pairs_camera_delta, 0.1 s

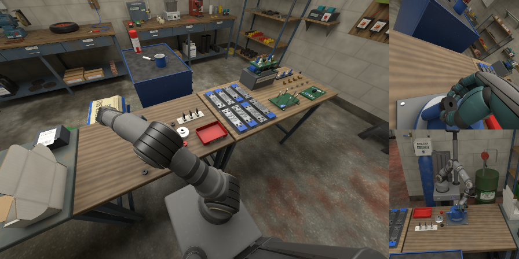R -285 -9 686, 0 63 78, 43 -70 57, 24, tips 13 20 104, 19 57 105, 5 57 105. Base. Camera 659, 0 -63 -78

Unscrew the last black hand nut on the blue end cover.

position x=-1 y=+0 z=-1 rotation rx=+0.1 ry=-21.7 rz=-26.8 grip=-15 thumb thumb_x=+1 thumb_y=+10 thumb_z=-2 index index_x=+0 index_y=-3 index_z=-1 middle middle_x=+0 middle_y=-5 middle_z=-2 | base forward=+0 left=+0 turn_left=+0.0
